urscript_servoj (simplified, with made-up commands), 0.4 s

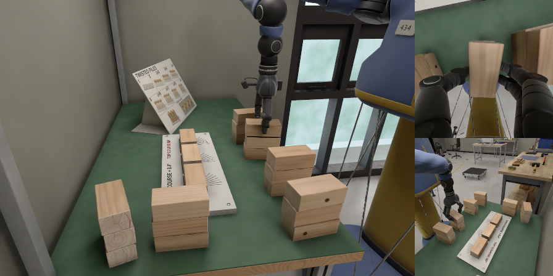R joints 109 45 -121 139 -69 -3 -67, 500 -215 134, -1 0 -100, -38 -92 0, 55, tips 0 -38 176, 15 39 178, -15 39 178. Torso joints 644. Base. Camera 961 539 486, -29 -86 -43, -95 32 0
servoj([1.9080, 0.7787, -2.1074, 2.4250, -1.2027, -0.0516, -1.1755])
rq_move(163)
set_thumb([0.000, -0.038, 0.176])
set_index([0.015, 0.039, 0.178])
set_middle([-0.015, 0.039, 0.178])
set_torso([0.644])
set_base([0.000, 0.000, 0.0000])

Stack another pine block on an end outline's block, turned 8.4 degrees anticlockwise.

servoj([1.9340, 0.7377, -2.0684, 2.3570, -1.2201, 0.0180, -1.0388])
rq_move(188)
set_thumb([0.000, -0.025, 0.173])
set_index([0.015, 0.027, 0.176])
set_middle([-0.015, 0.027, 0.176])
